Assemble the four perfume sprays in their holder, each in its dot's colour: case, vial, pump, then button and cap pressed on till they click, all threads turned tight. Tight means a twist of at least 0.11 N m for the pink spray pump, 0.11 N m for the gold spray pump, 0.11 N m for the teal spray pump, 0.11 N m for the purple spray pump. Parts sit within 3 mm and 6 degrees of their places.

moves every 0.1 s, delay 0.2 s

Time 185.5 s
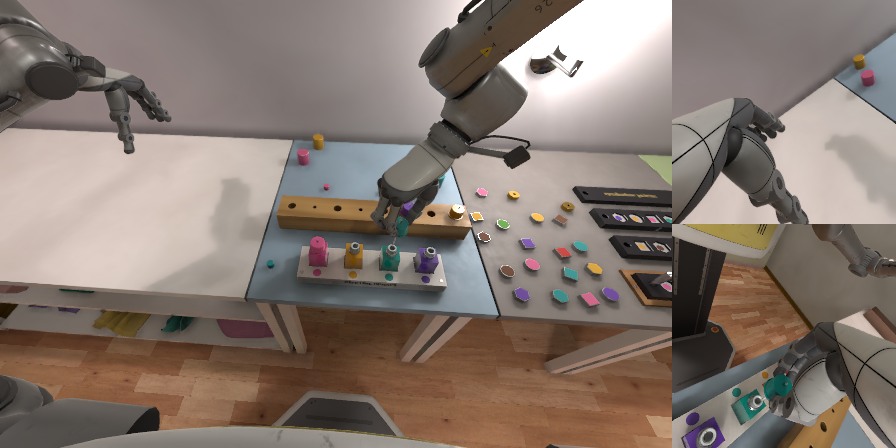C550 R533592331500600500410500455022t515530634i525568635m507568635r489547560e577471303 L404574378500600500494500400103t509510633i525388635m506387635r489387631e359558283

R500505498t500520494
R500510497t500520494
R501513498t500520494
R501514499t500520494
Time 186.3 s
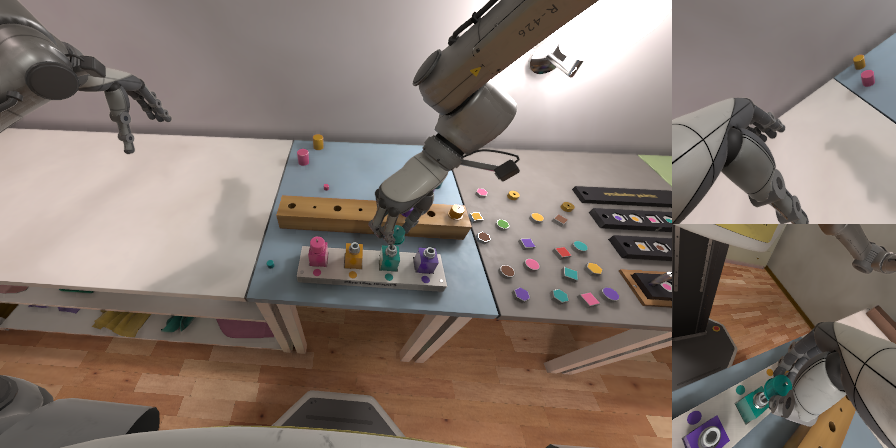C550 R533599331500600500410500456021t515530634i525568635m506567636r489547560e576476307 L404574378500600500494500400103t509510633i525388635m506387635r489387631e359558283

R501515500t500520494
R501511499t500520494
R500508498t500520494
R500507499t500520494
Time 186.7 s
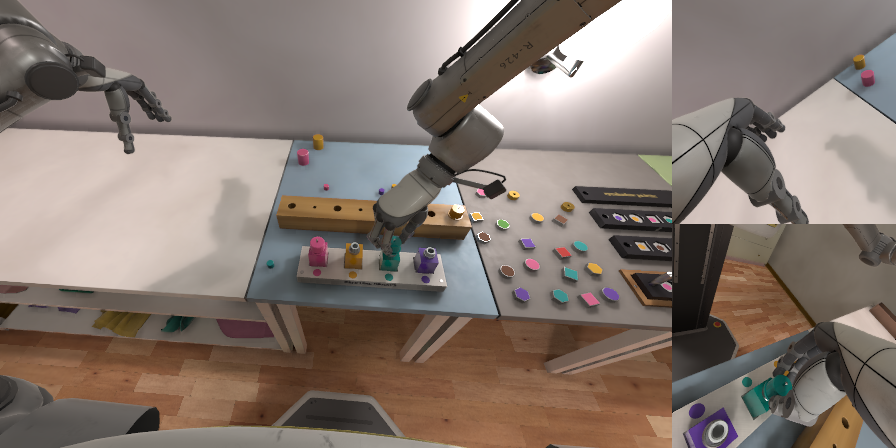C550 R533607331500600500410500456021t515530634i526568636m506567636r489547560e576482312 L404574378500600500494500400103t509510633i525388635m506387635r489387631e359558283

Rt500520494
Rt500520494
Rt500520494
Rt500520494
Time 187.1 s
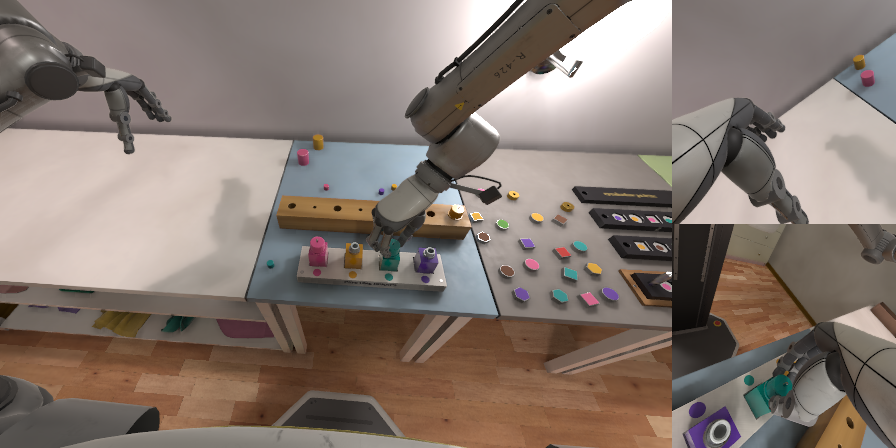C550 R533610331500600500410500456021t515530634i526567635m506567635r489547560e577484314 L404574378500600500494500400103t509510633i525388635m506387635r489387631e359558283

R501503499500503500500t500520494
R501503499500522500500t500520494m500492497
R501503499500545500500t499520494
R501503500500560501500t499521494
R501503500500563501500t499521494
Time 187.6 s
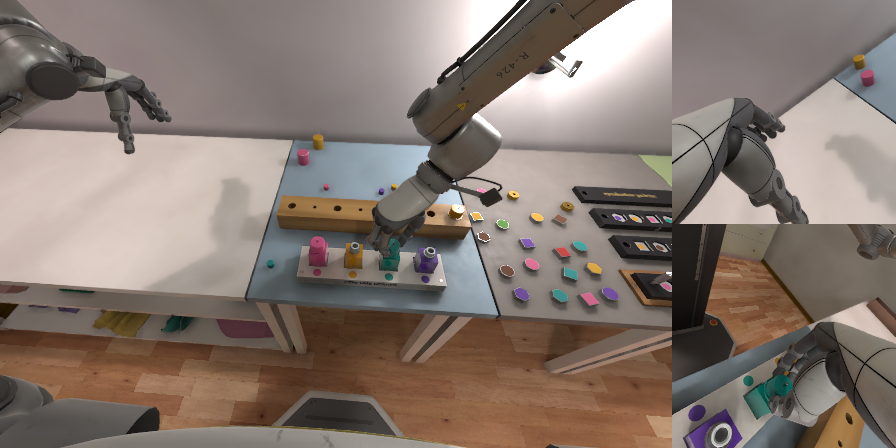C550 R533610331500600500406500466021t515529634i526567635m506567635r489547560e578483313 L404574379500600500494500400103t509510633i525388635m506387635r489387631e359558283

R501504499500561500500t499521494i498491497
R503504498499558500500t499521494e580565500
R505503498499558500500t499521494e549565510
R503502499500561501500t499521494e507550523
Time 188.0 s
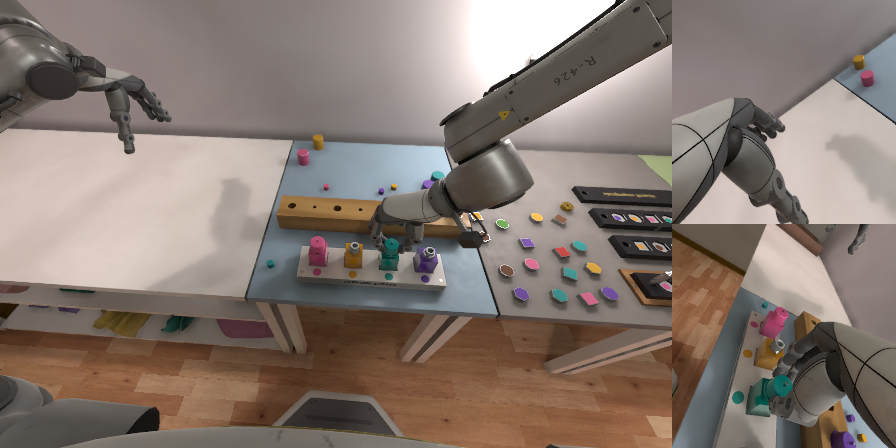C550 R532610332500600501412500548021t515529634i526566635m506566635r489547560e602489310 L404574379500600500494500400103t509510633i525388635m506387635r489387631e359558284

R500502499501563500500t499521494
R500502499501563500500t499521494
R500502499501564500500t499521494e444524537
R501502498501564499500t499521494
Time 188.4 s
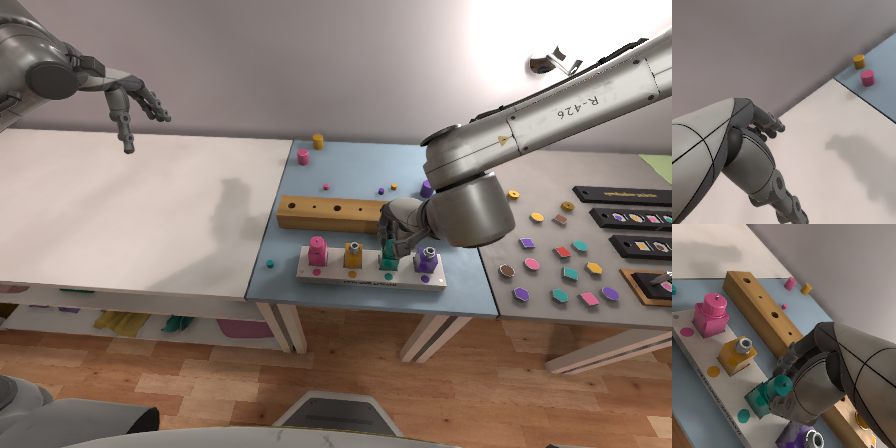C550 R533610332500600499477501597021t515529634i526567635m506567635r489547560e609508317 L404574379500600500494500400103t509510633i525388635m506387635r489387631e359558283

R500502498500564499500t499521494
R500502498500563499500t499521494e460519517
R500502498500563499500t499521494e466508511
R500502499500563499500t499520494e471499506
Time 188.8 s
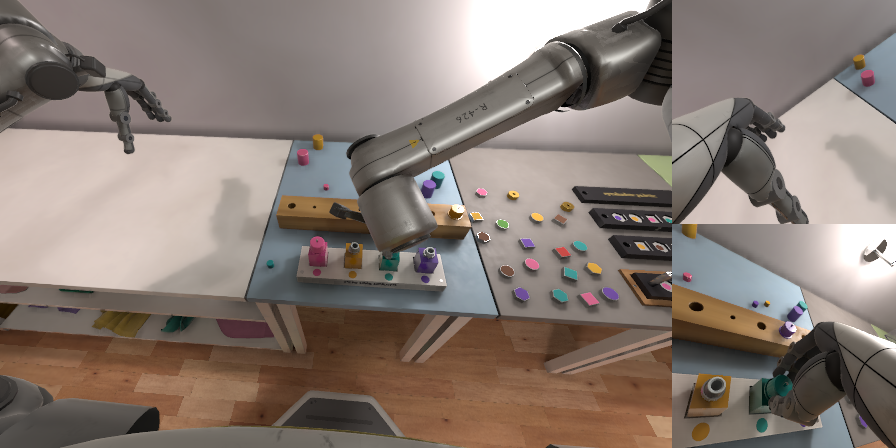C550 R533610332499600500561500579021t515530634i526567635m506567635r489547560e590518328 L404574378500600500494500400103t509510633i525388635m506387635r489387631e359558283

R500502499500564500500t499520494i498490497
R500502499500564501500t499520494e503518504
R501502499500564501500t498519494
R501502500500564501500t498520494
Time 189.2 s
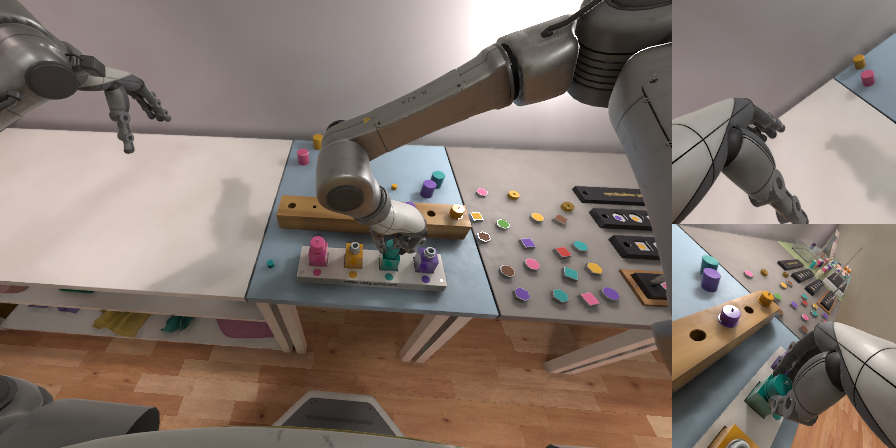C550 R533610331500600501600500503021t515530634i526568635m506568635r489547560e579520331 L404574378500600500494500400103t509510633i525388635m506387635r489387631e360558283

R500502500500563501500t498520494e527520497
R500502500500563501500t498520494
R500502500500564501500t498520494
R501501500500564501500t498520494
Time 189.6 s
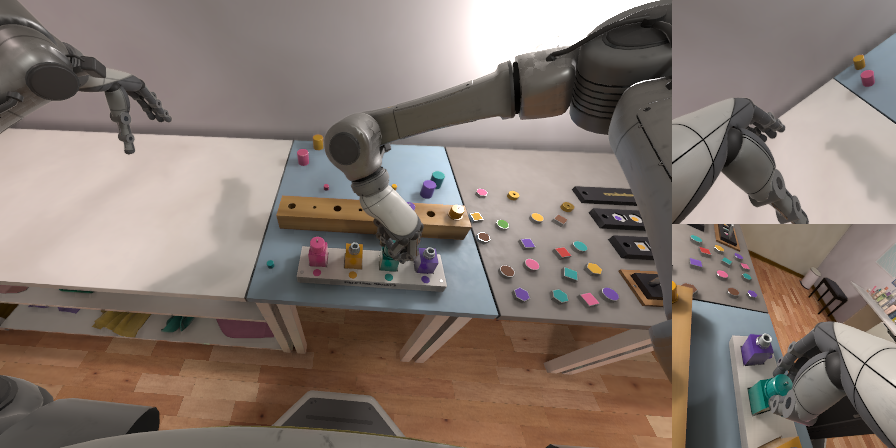C550 R533610331501600500565500424021t515530634i526568635m506567635r489547560e587528331 L404574378500600500494500400103t509510633i525388635m506387635r489387631e359558283

R501501499500564501500t498520494
R501502499501564501500t498520494
R501502499501564501500t498520494
R502501500501564501500t498520494
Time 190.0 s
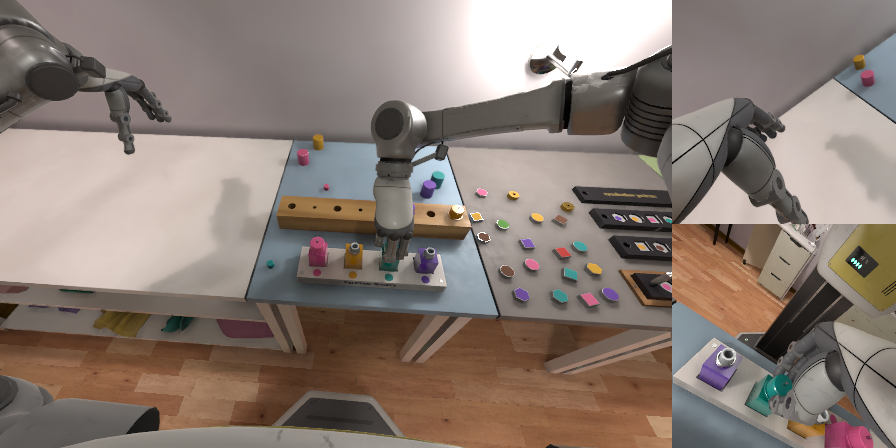C550 R533611331501600500482500402021t515530634i526567635m506567635r489547560e605532325 L404574378500600500494500400103t509510633i525388635m506387635r489387631e359558283

R502501500500564502500t498520494
R501501500501564502500t498520494
R501501499501548502500t498520494
R501500499500524502500t498520494m501492497
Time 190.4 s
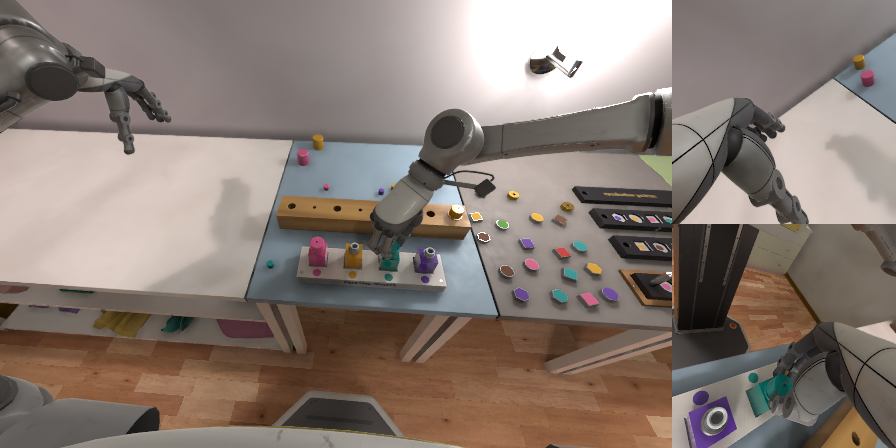C550 R532611331501600500412501453021t515530634i526567635m506567635r489547560e624530313 L404574378500600500494500400103t509510633i525388635m506387635r489387631e359558283

R501501500500507501500t498520494
R501501500t498520494
Rt498520494
Rt498519494
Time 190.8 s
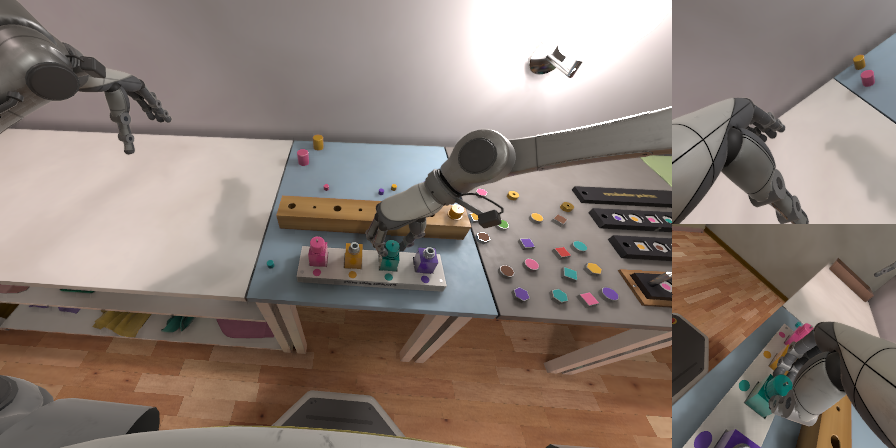C550 R533611331500600500400500494021t515530634i526567635m507567635r489547560e629524307 L404574379500600500494500400103t509510633i525388635m506387635r489387631e359558283

Rt499509498i499495499m500496499
Rt500499500i500501500m500499500
Rm500501500
R501500499500499500500i500501500
R501500499t500500499i500501500m500501500
Rt500499500i500502500m500502500
R501499499500495500500t499495500i500506500m500507500r500499501
